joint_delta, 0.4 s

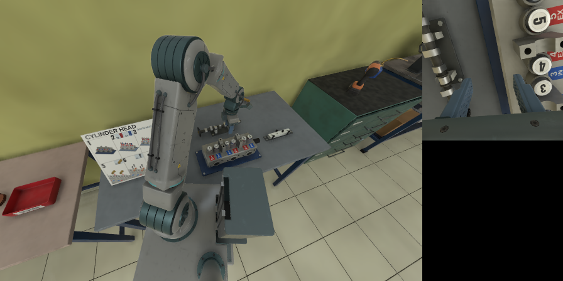R joints 105 31 -15 106 11 44 -139, -160 -442 172, 0 0 -100, -24 97 0, 54. Torso joints 605. Base. Head -89 54. Camera -75 77 767, 1 -58 -81, -100 -2 0

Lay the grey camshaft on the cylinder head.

R453603511367515529526500 B500500500 E500500
